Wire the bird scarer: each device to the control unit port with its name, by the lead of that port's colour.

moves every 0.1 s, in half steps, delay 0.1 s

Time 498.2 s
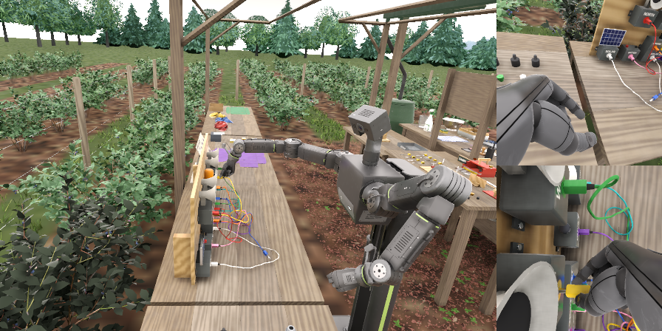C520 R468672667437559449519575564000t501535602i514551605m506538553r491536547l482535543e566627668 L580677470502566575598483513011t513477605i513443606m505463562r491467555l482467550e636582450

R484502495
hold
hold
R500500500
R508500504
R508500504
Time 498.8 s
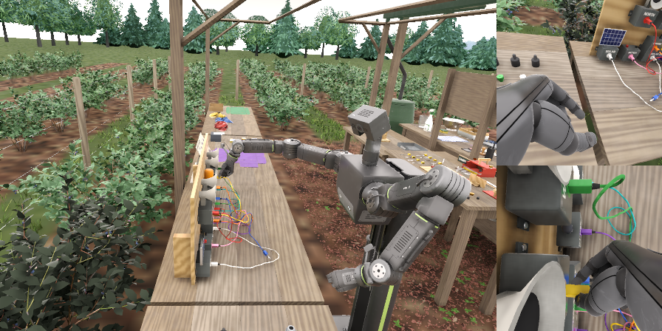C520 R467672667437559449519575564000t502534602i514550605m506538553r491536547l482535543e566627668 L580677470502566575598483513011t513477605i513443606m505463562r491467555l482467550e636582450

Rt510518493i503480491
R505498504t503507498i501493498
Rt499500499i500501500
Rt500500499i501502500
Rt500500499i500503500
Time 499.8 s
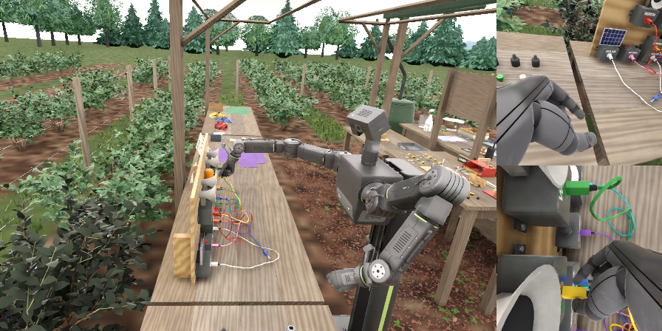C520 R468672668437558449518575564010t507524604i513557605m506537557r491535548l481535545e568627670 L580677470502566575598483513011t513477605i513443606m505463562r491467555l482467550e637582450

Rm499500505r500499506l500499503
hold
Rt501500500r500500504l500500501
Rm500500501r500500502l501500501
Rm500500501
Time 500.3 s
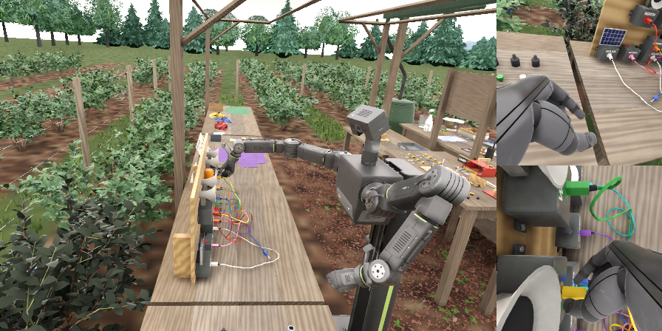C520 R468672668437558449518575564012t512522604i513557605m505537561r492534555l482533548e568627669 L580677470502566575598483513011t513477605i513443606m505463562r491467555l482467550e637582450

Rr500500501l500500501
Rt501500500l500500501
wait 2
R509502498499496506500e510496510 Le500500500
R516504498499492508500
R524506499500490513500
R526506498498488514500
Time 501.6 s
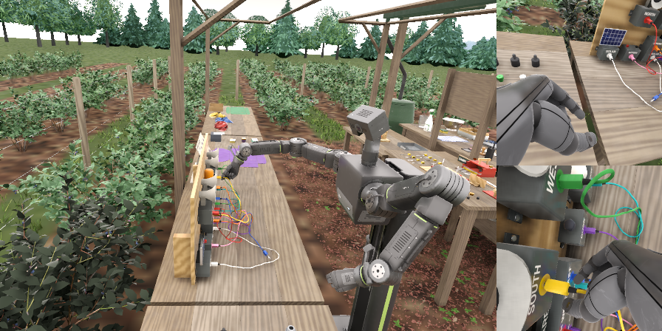C520 R475674667436549442500577564012t513522604i513557605m505537562r492534556l482533549e578628679 L580677470502566575598483513011t513477605i513443606m505463562r491467555l482467550e637582450

hold
R506500498500498503500
Rt500502500i500498500l501499501
Rt500504500i500496500
R503498500i500496500
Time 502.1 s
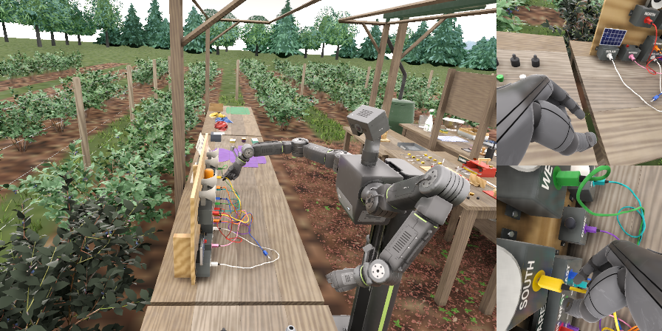C520 R476674667436548440497577564009t513524604i513555605m505537562r492534556l482533550e580629680 L579677470502566575598483513011t513477605i513443606m505463562r491467555l482467550e637582450

Rt500503500i500495500
Rt500503500i500495500
Rt500503500i500495500
Rt500503500i501495500
Rt500503500i501495500
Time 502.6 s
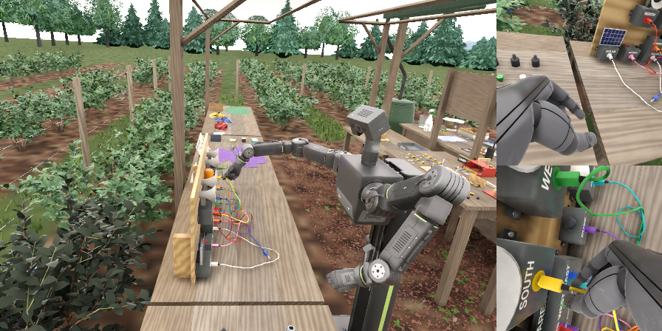C520 R476674667436548440497577564001t513528604i513548606m505537562r492534556l482533550e580629680 L580677470502566575598483513011t513477605i513443606m505463562r491467555l482467550e637582450

Rt500503500i501495500
Rt499503500i500495499
Rt500504500i500496499
Rt500504500i501495498
Rt500504500i501496499
Rt500505500i500499500
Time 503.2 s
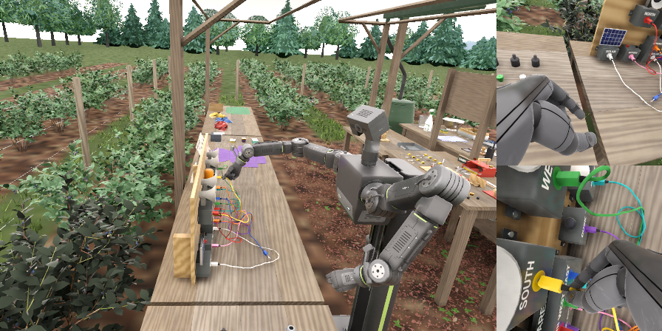C520 R476674667436548440497577564000t512532605i514544605m505537562r492534556l482533550e580629680 L580677470502566575598483513011t513477605i513443606m505463562r491467555l482467550e637582450

Rt500503499
Rt501508497i501492497m500500499r500500499l500500499
Rt501510497i502490497m500500497r500500497l500500498
hold
Rm500500497l501500498
R499498498i501490497m500500497r500500498l501500498
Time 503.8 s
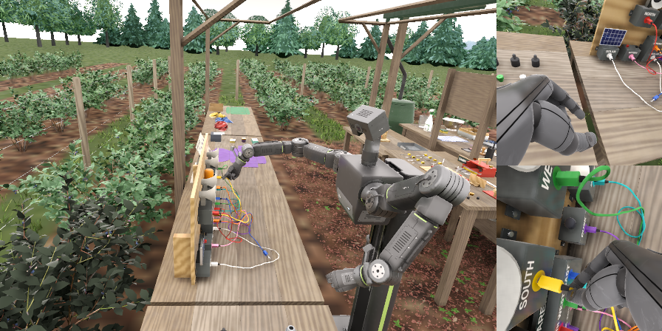C520 R476674667436548440497577564000t513534605i515544606m505537560r492534553l482533548e580629680 L580677470502566575598483513011t513477605i513443606m505463562r491467555l482467550e637582450

R494498499t501510496r500500498
R492498499i501489496m500500497r500500498l500500498
R489498498t501512496i502488496r500500498l500500498
R486498498t501514495i502487495m500500498r500500498
R483498498t502516494i502486494m500500498r500500498l500501498
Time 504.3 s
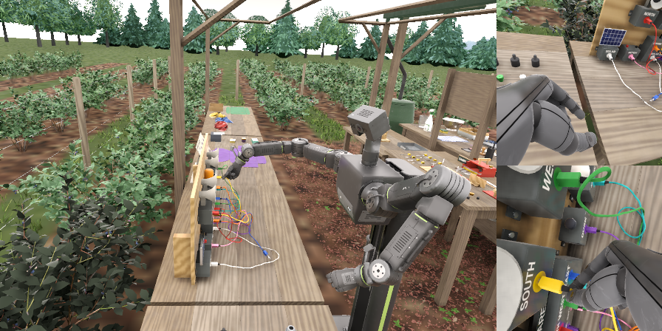C520 R475674667436548440498577564000t511533605i516542605m505537556r492534550l482533545e579629679 L580677470502566575598483513011t513477605i513443606m505463562r491467555l482467550e636582450

R480498497t503517494i501485493m500500498r500501498
R479498498i501484493
R479498498m500501498l500501499
R479498498r500501499
Rt507513495
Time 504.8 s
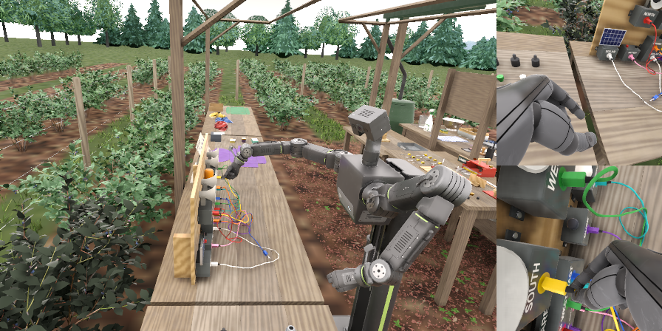C520 R473674667436548440498577564000t506538603i514542605m505538553r492535548l482534543e577629678 L580677470502566575598483513011t513477605i513443606m505463562r491467555l482467550e636582450

R485498496l500501499
Rr499501499
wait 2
R500498500
R512500503
R515500504t508505498i502491496m500499502r500500501l500500501
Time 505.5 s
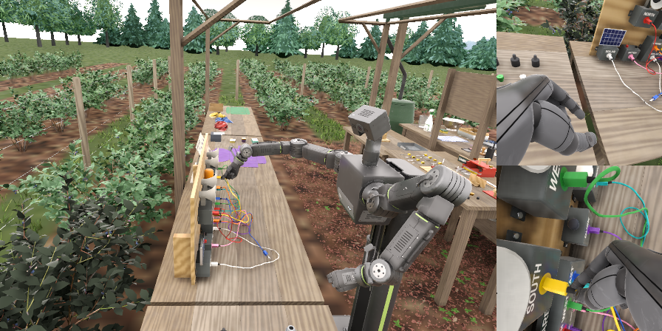C520 R473674667436548440498577564000t506539603i514542605m505538552r491536547l482535543e577629678 L580677470502566575598483513011t513477605i513443606m505463562r491467555l482467550e637582450

Rt507493501i500504500m500498506r500499505l501498504
Rt505485502i498515501m500500507l500499505
Rt505484502i498516500m500501506r500498507l501498506
Rt504486501i498512500m500500503l500499504
Rt501494500i499505500m500500502
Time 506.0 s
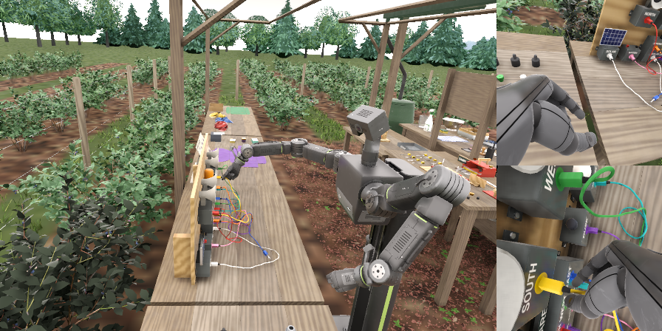C520 R475674667436548440497577564010t513523605i513555605m505537560r491534554l482533549e579629680 L580677470502566575598483513011t513477605i513443606m505463562r491467555l482467550e637582450

Rt500499500
R504498502m500500502
R520490513498498501500
R541480524498496501500i500499500
R571472532501488504500
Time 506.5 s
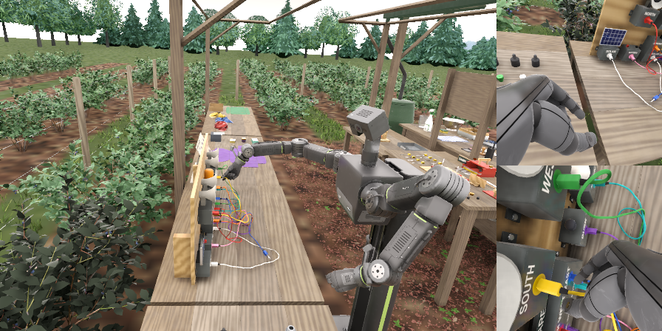C520 R477674669436547440497577564012t513522605i513557606m505537562r491533555l482533550e582629681 L579677470502566575598483513011t513477605i513443606m505463562r491467555l482467550e637582450

R598470531502478506500
R625474513507464510500
R643482490510452513500
R651490464511442514500
R650498443512436516500
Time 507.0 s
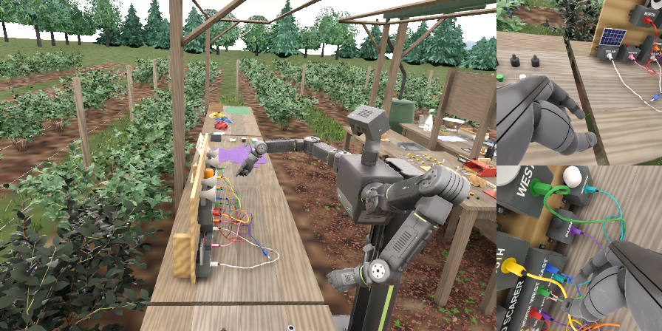C520 R500669670448547428477573564012t513522605i513556606m505537562r491533555l482533550e604628691 L580677470502566575598483513011t513477605i513443606m505463562r491467555l482467550e637582450

R644508425515432516500
R631514409514428519500e600500510
R614524392516426521500e572504506
R596534375514424522500
R575542364512424523500
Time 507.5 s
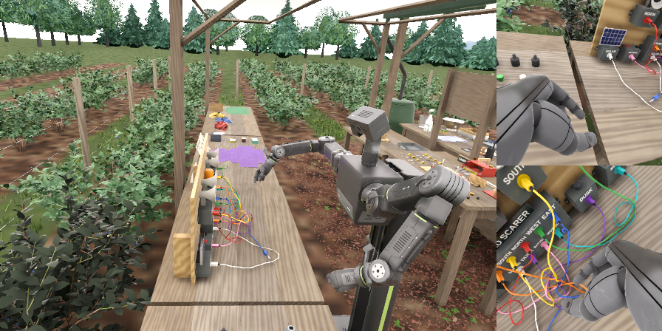C520 R525673652478550416440561552012t513522605i513556606m505537562r491533555l482533550e623628694 L580677470502566575598483513011t513477605i513443606m505463562r491467555l482467550e637582451

R560550357509424526500
R547556352509424528500
R537562350506424531500
R528566351505426534500e411518492
R519568356504428535500e394522482
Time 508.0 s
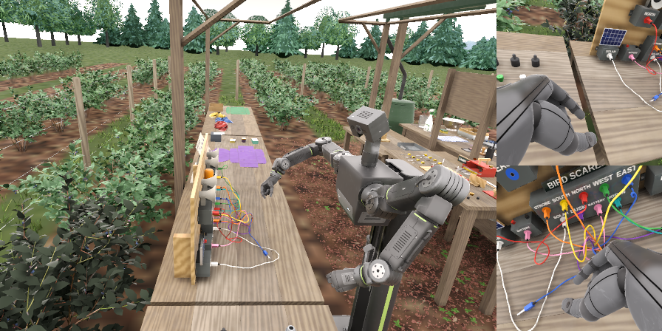C520 R536684624511555417412544517012t513522605i513556606m505537562r491533555l482533550e614630693 L580677470502566575598483513011t513477605i513443606m505463562r491467555l482467550e637582451

R506572365506430538500e381524472
R492578373507432542500
R478586381509434546500
R467592387510438547500
R460598397509446546500
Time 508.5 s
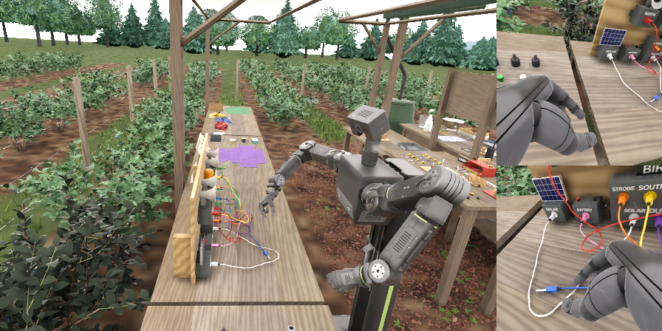C520 R534700600531565430405519475012t513522605i513556606m505537562r491533555l482533550e591638686 L579677470502566575598483513011t513477605i513443606m505463562r491467555l482467550e637582450

R457598412508456541500
R458594434506468531500
R462584453504480522500
R471566472
R481548484
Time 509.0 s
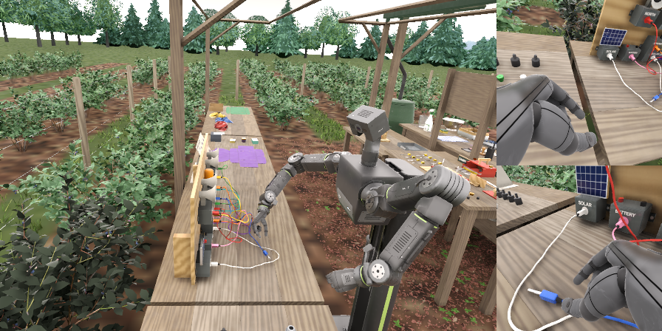C520 R526717587532574440411502455012t513522605i513556606m505537562r491533555l482533550e579653674 L580677470502566575598483513011t513477605i513443606m505463562r491467555l482467550e637582450

R490528493
R496514498
R498506501501500502500
hold
hold
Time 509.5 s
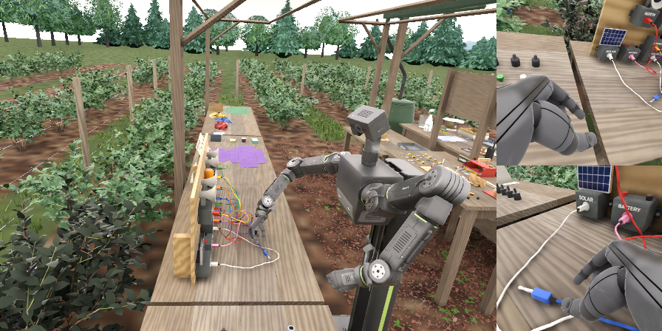C520 R525721586531574441411500455012t513522605i513556606m505537562r491533555l482533550e578656672 L580677470502566575598483513011t513477605i513443606m505463562r491467555l482467550e637582450

hold
R511498484500502500500
R519502468500504500500e474478489
R528512454500506500500
R532524446500508500500
R529532456500508500500
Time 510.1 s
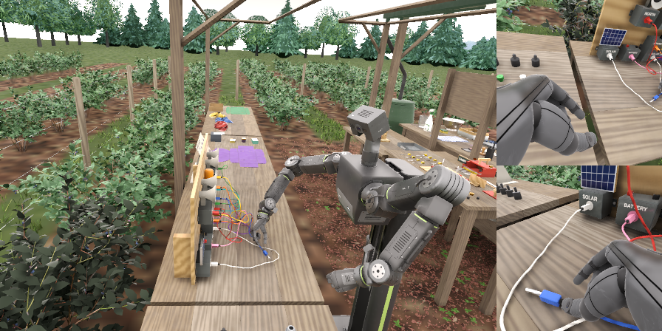C520 R528723580529574440410501457012t513522605i513556606m505537562r491533555l482533550e572652669 L580677470502566575598483513011t513477605i513443606m505463562r491467555l482467550e637582450

R520536470
R512534486
R506528495
R504518499
hold
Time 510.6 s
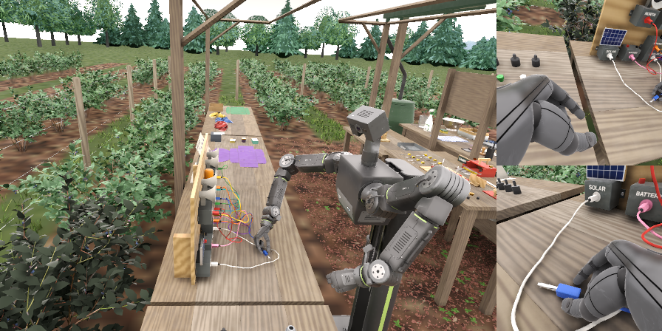C520 R530729576528574439409501459012t513522605i513556606m505537562r491533555l482533550e566649663 L580677470502566575598483513011t513477605i513443606m505463562r491467555l482467550e637582450

hold
R503502500t500501500i500498500
Rt499505500i500494500
hold
Rt499505500i500494500
Rt500506500i501493500
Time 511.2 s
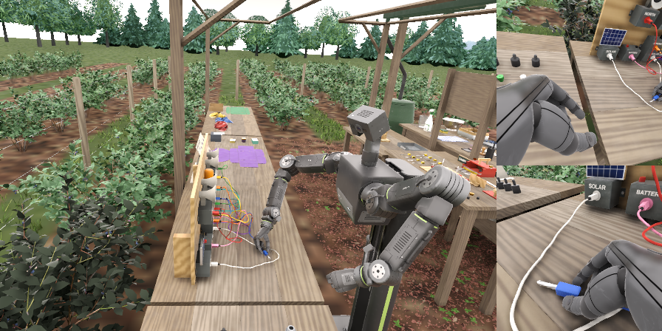C520 R530729576527574439409500459006t513526605i513552606m505537562r491533555l482533550e566650663 L580677470502566575598483513011t513477605i513443606m505463562r491467555l482467550e637582450

Ri501493500
Rt500502499i501493499
Rt500508497i501491496
Rt500515494i502484493m500500497r500500498l501501498
Rt502523490i504478489
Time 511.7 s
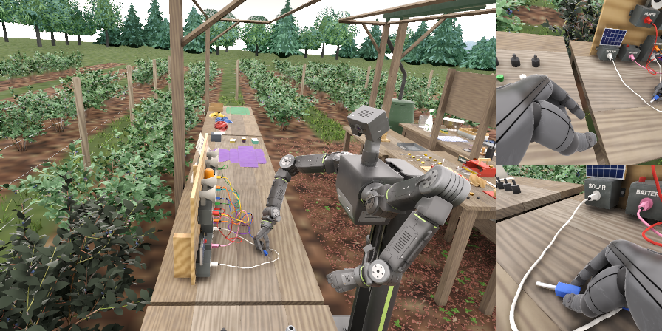C520 R530729576527574439409500459003t513527605i513548606m505537562r491533555l482533549e566650663 L580677470502566575598483513011t513477605i513443606m505463562r491467555l482467550e637582450

Rt501522491i504479490r500500497
Rm500500497l500500498
Rr500500498
Rm500500497r500500498l500500498
hold
Rt502520492m500500497r500500498l501501498
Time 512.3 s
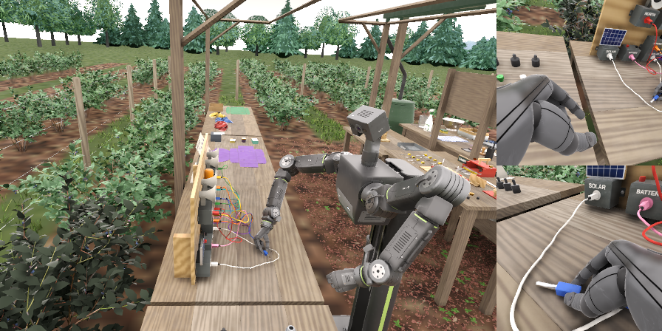C520 R530729576527574439409500459001t513529604i514548606m505537556r491533551l482534545e566650663 L580677470502566575598483513011t513477605i513443606m505463562r491467555l482467550e637582450

hold
Rm500500498r500501498l500501498
R503490500m500500498r500501498
R503476500499498498500
R501454502496500495500t501517494i503482492m500501498r500501498l500501499
R501434504493504490500t500510497i501488496
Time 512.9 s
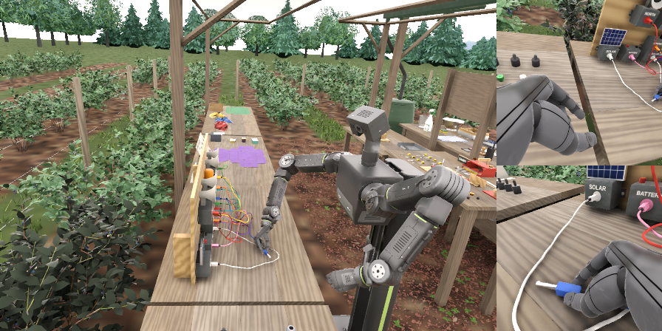C520 R530725576529573438409501459002t513528604i513548606m505538553r492535548l482535543e566648663 L579677470502566575598483513011t513477605i513443606m505463562r491467555l482467550e637582450

R500416513490512483500i502490496r500501499
R499402518485520474500t501510497r500501499
R496396525482528466500i502489496
R494396529480534460500t502513496i502487495
R494404532479538458500t502515495i502485494
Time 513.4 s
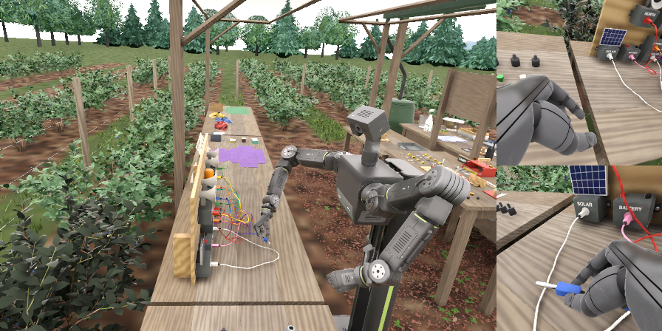C520 R529708579531562428405514471003t513528604i514549606m505538552r492536547l482536543e569636670 L580677470502566575598483513011t513477605i513443606m505463562r491467555l482467550e637582450

R492412533480540457500t502517494i503483493
R488422534480540457500t502519493i503481492
R485428534480540457500t502521492i503479491
R482436533480540457500t503519492i500479490
R480442533480540457500t504513496i499485494r500501500
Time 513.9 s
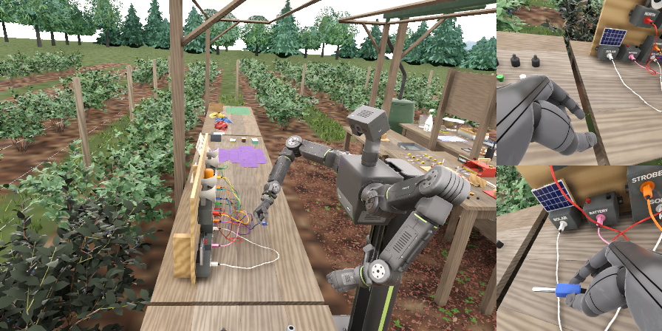C520 R526692585524543413408540494002t511529604i514549606m505538552r492536547l482536543e574624676 L580677470502566575598483513011t513477605i513443606m505463562r491467555l482467550e637582450

R474448532482542459500t505509497i501489496
R468454531482542459500
R463460528482542459500i502490497
R462466526482542459500t501510497
R458470524482544459500t500511497i501489496e498476494
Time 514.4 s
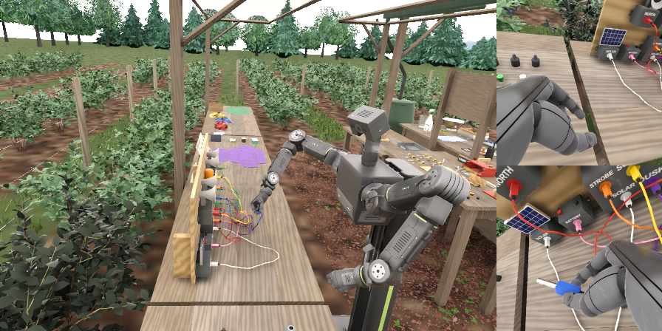C520 R519683591508527404424564512003t515528604i514549606m505538552r492537547l482536543e577617677 L580677470502566575598483513011t513477605i513443606m505463562r491467555l482467550e637582450

R456474525483544460500e497476492
R454476525483544460500t500512496i502486495e497478492
R452478523483544458500t501515495i503485494e492480489
R451478522483546458500t501517494i503483493e490482487
R450480520483546460500t501519493i503481492
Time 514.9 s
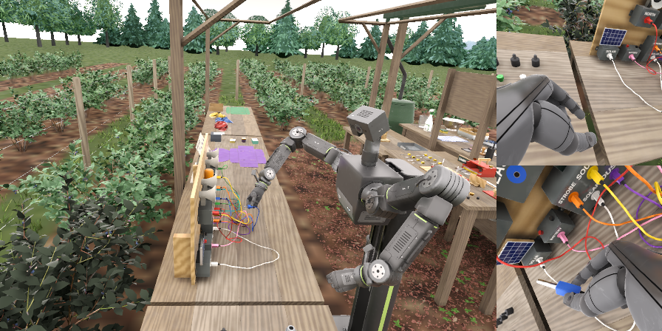C520 R509678595485516402451584522002t514528604i514549606m505538552r492537547l482536543e576613675 L580677470502566575598483513011t513477605i513443606m505463562r491467555l482467550e637582450

R450482520484546462500t502521492i504479491
R448484521484546462500i504479490e485484484
R447484520484546462500e485486484
R447484520484548462500e480494480
R448488517485546466500e479494478
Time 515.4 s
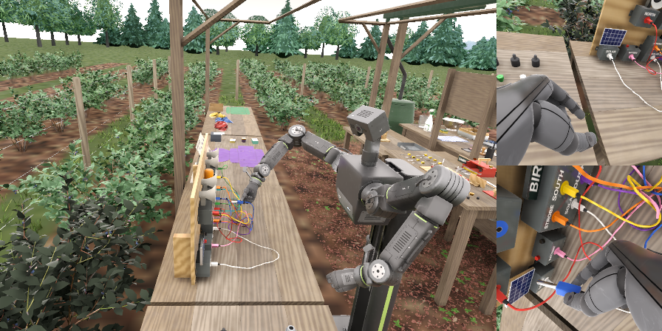C520 R498675599459513410482596522002t514529605i513548606m505538552r492537547l482536543e573610672 L580677470502566575598483513011t513477605i513443606m505463562r491467555l482467550e637582450

R448488514487544470500e476486471
R450490510489538476500e472484466
R452492506493532480500
R457494502496524488500
R463496500499518496500t501520492i504479491
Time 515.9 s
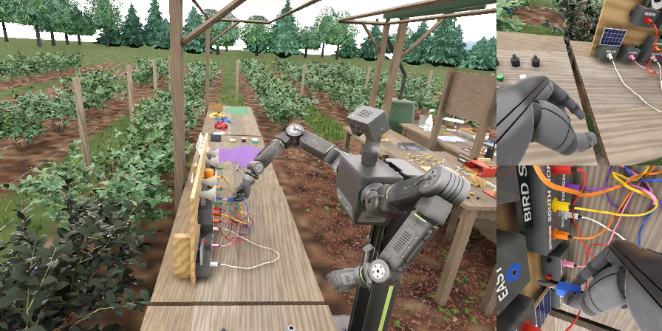C520 R487673601440516421504598517002t514529605i513548606m505538552r492537547l482536543e568607666 L580677470502566575598483513011t513477605i513443606m505463562r491467555l482467550e637582450

R474498499t500514495i503485494
R484498499t500510497i502489496
R493498500500504500500
hold
hold
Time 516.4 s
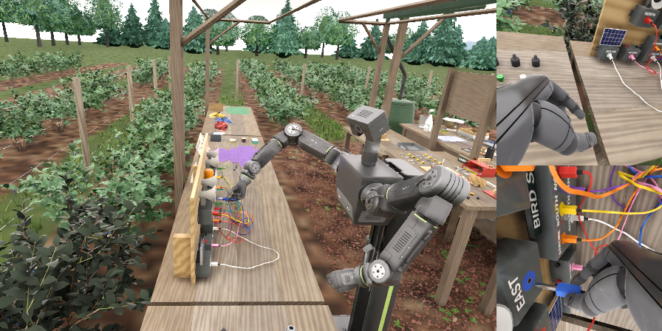C520 R483673601436516425505598517003t513528605i514549606m505538552r492537547l482536543e566606663 L580677470502566575598483513011t513477605i513443606m505463562r491467555l482467550e637582450

hold
R495502504
R488502507501500502500
R486504505
R488502501
R492502499
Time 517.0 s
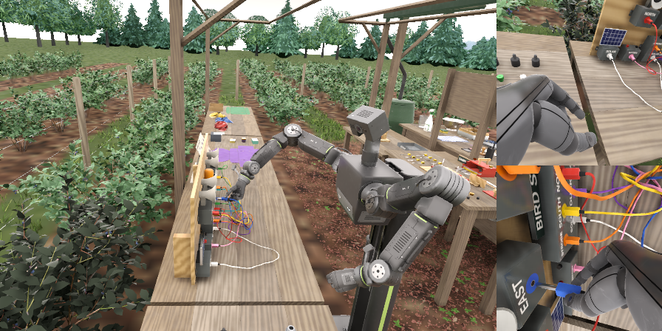C520 R481674601436517425505598518003t513528605i514549606m505538552r492537547l482536543e565608662 L580677470502566575598483513011t513477605i513443606m505463562r491467555l482467550e637582450

R493502498
R493500498
R492500499
R492498499
R492498499
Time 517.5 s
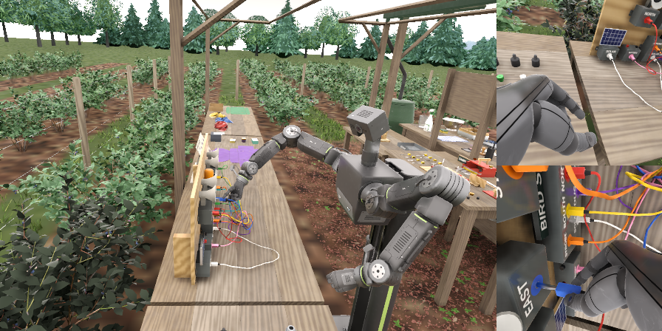C520 R479674601436516425505598518003t513528605i514549606m505538552r492537547l482536543e564609662 L580677470502566575598483513011t513477605i513443606m505463562r491467555l482467550e637582450

R494498499
hold
hold
hold
R493498500t501512496i502487495
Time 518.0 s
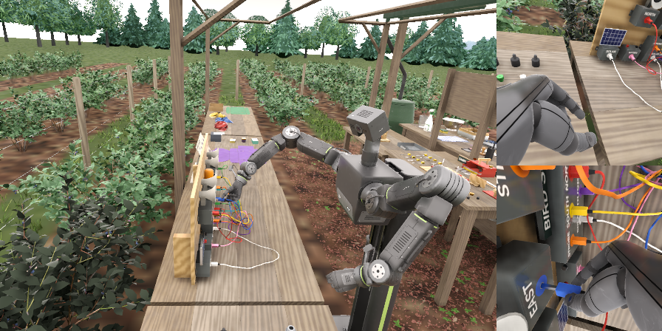C520 R478674600436516425505598518003t513528605i514549606m505538552r492537547l482536543e563609661 L580677470502566575598483513011t513477605i513443606m505463562r491467555l482467550e637582450

R487498500499500498500t501514496i502486495
R486498501t501514495
R488498501499500496500i503485495
R490496500t503516494i503482493
R490498500499502496500t504518493i504479491
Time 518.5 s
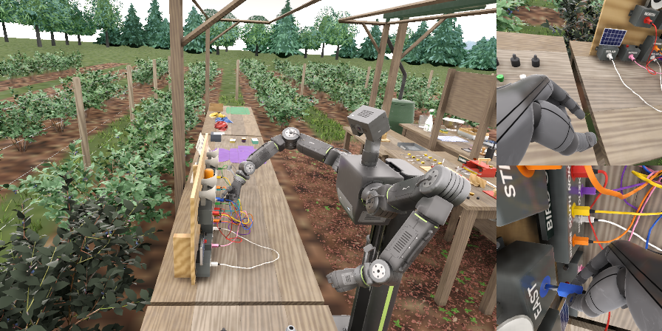C520 R476674600437517425506598517002t511529604i514549606m505538552r492537547l482536543e562611660 L580677470502566575598483513011t513477605i513443606m505463562r491467555l482467550e637582450

R492498499t504521492i503476489
R493498500501502494500t505523490i505474487
R490496500501502494500t506526488i506472485
R489496498501502492500t506527487i506471484
R486494498501502492500
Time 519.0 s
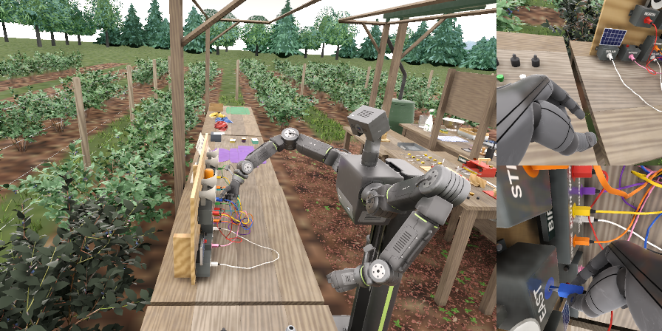C520 R475674600437520425511598517001t510530604i513549606m505538552r492537547l482536543e561612659 L580677470502566575598483513011t513477605i513443606m505463562r491467555l482467550e637582450

R483496498500502490500e492512489
R483496498500502490500e489516488
R482496499498502491500
R479498498500502493500
R477500500
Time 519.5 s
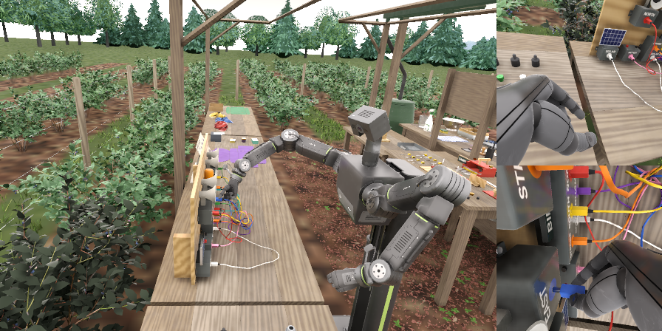C520 R473673600438525426518597517000t507531603i513549606m505538552r492537547l482536543e560614657 L580677470502566575598483513011t513477605i513443606m505463562r491467555l482467550e637582450

R477500500
R476500498
R478500497
R478500497
hold
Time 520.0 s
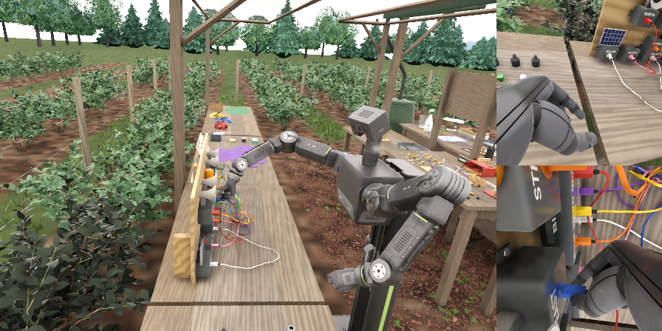C520 R471673600438526426519597518000t506531603i513549606m505538552r492537547l482536543e558615656 L580677470502566575598483513011t513477605i513443606m505463562r491467555l482467550e637582450

hold
hold
hold
R500500500
R512500503t507519493i504477490
R515500504t502507498i501492497
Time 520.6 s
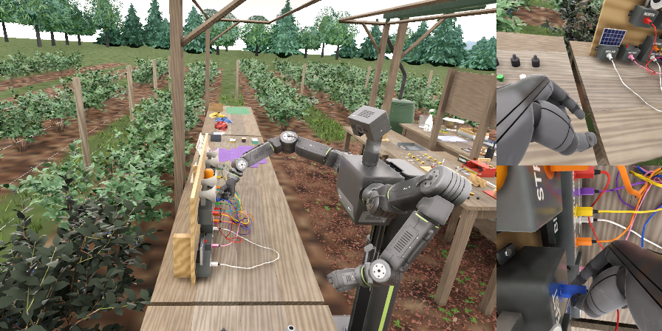C520 R471673600438525426519597517000t507531603i513549606m505538552r492537547l482536543e559615656 L580677470502566575598483513011t513477605i513443606m505463562r491467555l482467550e637582450

R512500503500500500500t499500500i500501500
Rt499500499i499502500
Rt499500499i499502500
Rt499499499i499503500
Rt500496500i499506500m500500501r500499501l500499501
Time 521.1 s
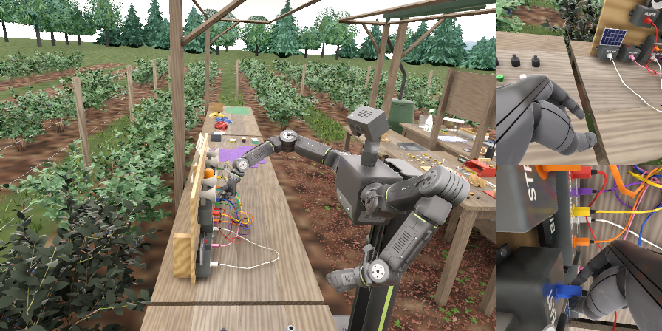C520 R472673600438525426519597518004t506528603i513552606m505538552r492537547l482536543e560614657 L580677470502566575598483513011t513477605i513443606m505463562r491467555l482467550e637582450

Rt504493501m500497503r500500503l500498504
Rt505495501i500504499m500500505r500499504l500499503
R501498502t505498501i500501499m500499507r500497504l501499504
R504496505r500498505l500500502
R510490523500498503500m500501503r500500503
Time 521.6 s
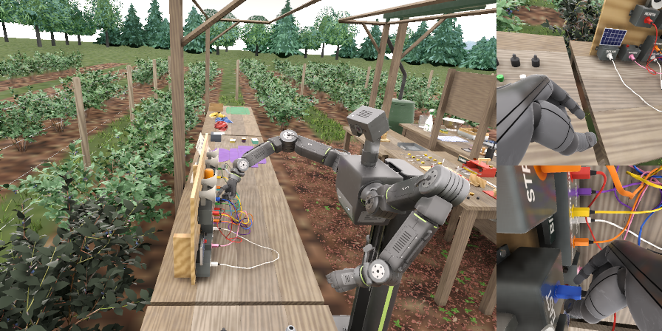C520 R472673601438525426519597518011t511523604i512557605m505536560r492534553l482534547e560614658 L580677470502566575598483513011t513477605i513443606m505463562r491467555l482467550e637582450

R522486543500496503500t501500500m500500502r500501503l500500501
R550484563499488506500m500500502r500500502l500500501
R579488576500478507500m500500502l501499502
R608492581502468513500m500500502l500500501
R630496583503458518500
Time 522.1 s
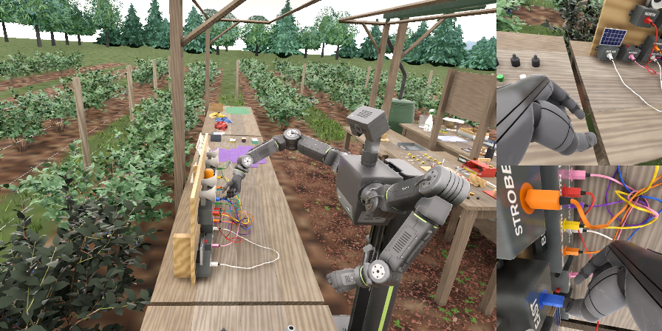C520 R485671613446523419512597520011t512523604i512557605m505537562r492534555l482533549e570615670 L580677470502566575598483513011t513477605i513443606m505463562r491467555l482467550e637582450

R643500580506450525500l500500501
R647504579511446534500
R644508579514442542500l501499501
R640510577519442548500
R632512573521442552500
